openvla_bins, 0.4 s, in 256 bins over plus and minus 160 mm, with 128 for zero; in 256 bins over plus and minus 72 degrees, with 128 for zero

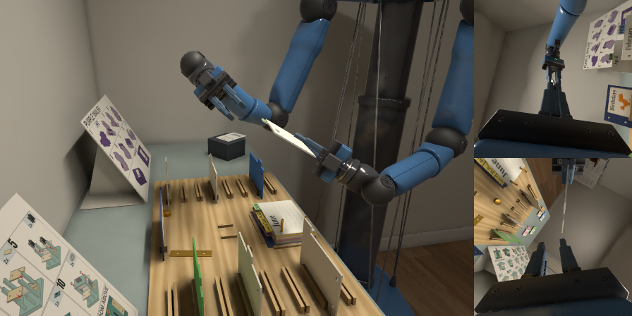R -7 -116 766, 50 63 -59, 71 -69 -13, 28. L 149 -46 799, -83 -55 12, -51 83 23, 2. Base. Camera 489, 1 -93 -36

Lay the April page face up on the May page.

80 169 148 129 116 152 76 129 157 158 139 128 106 0 128 128 128
